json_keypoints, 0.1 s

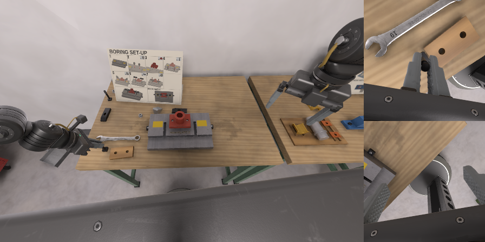R 333 -372 313, 0 0 -100, -64 -77 0, 110. L 404 331 93, 24 -29 -93, -76 -65 0, 11. Base. Camera 120 -7 641, 55 -7 -83, -12 -99 0
{"right": {"points": [332.5, -371.7, 433.4, 374.7, -322.0, 313.5, 291.1, -421.6, 313.3]}, "left": {"points": [374.9, 365.0, 204.1, 392.3, 320.7, 92.8, 415.8, 340.7, 92.8]}, "base": [0.0, 0.0, 0.000]}

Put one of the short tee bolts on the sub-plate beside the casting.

{"right": {"points": [333.5, -373.0, 433.1, 375.6, -323.2, 313.2, 292.0, -422.8, 313.0]}, "left": {"points": [384.1, 314.5, 225.1, 405.4, 273.5, 113.9, 421.0, 286.6, 113.9]}}
